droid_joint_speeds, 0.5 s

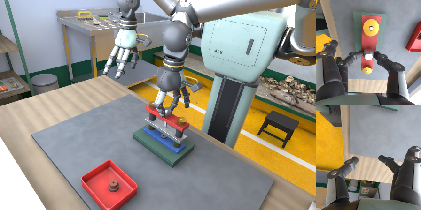R joints 147 47 -131 118 -78 33 143, 450 -286 216, 0 0 -100, 99 14 0, 49, tips 0 -34 145, 23 96 135, 0 33 146, -23 103 129. L joints 126 -2 -118 87 -62 37 -7, 516 -53 162, 0 0 -100, 99 -12 0, 23, tips 0 22 145, 23 -78 145, 0 -19 146, -23 -78 145. Torso joints 673. Base. Camera 998 221 532, -71 -46 -54, -59 81 8

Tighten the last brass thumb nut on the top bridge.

[0.00, 0.00, 0.00, 0.00, 0.00, 0.00, 0.00, 0.61, 0.000, 0.000, 0.000, 0.000, 0.000, 0.000, 0.000, 0.000, 0.000, 0.000, 0.000, 0.000, 0.21, 0.28, -0.02, 0.24, -0.04, 0.09, -0.09, 0.70, 0.000, 0.019, 0.000, 0.000, -0.020, -0.011, 0.000, -0.022, 0.001, 0.000, -0.020, -0.011, 0.000, 0.000, 0.000, 0.000]
